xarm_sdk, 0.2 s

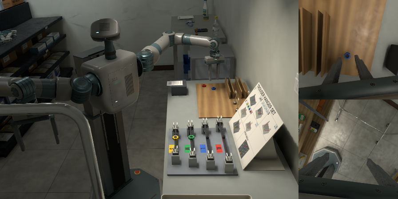R 219 -565 284, 0 0 -100, -54 -84 0, 128. L 258 740 102, 0 -1 -100, -61 -79 1, 44. Base. Camera 1255 -945 974, -62 63 -47, 74 67 -8
right.set_servo_cartesian([219.3, -564.9, 284.4, 179.8, -0.1, -32.5])
right.set_gripper_position(850)
left.set_servo_cartesian([257.7, 739.7, 102.1, 179.4, -0.6, -37.6])
left.set_gripper_position(291)
base.move(0.0, 0.0, 0.0)

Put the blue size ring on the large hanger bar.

right.set_servo_cartesian([219.6, -564.9, 284.3, 179.8, 0.0, -32.5])
left.set_servo_cartesian([252.0, 750.8, 70.2, 180.0, -0.4, -36.9])
base.move(0.0, -0.2, 0.0)
